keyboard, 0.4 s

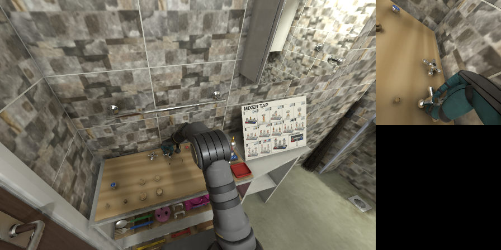R -109 635 541, 0 100 0, -92 0 39, 9, tips 13 24 104, 13 55 105, 5 37 62. Camera 668, 0 63 78, 100 0 0

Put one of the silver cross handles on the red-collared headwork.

> r6 x9 thumb 0 6 -2 index 0 -7 -2 middle 0 0 -2
